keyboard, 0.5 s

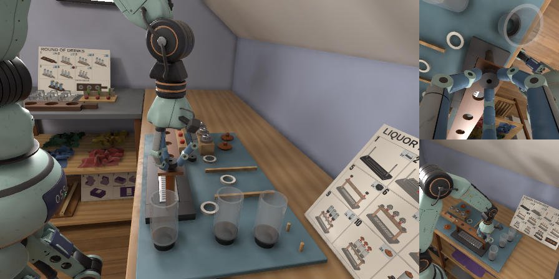R -69 279 494, 0 100 0, -100 0 -9, 26, tips 0 -21 147, 18 12 146, -18 11 147. Base. Camera 449, 3 41 91, 100 -7 0

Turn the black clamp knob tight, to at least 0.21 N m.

> q49 z11 thumb 0 -7 1 index 6 3 1 middle -6 4 1
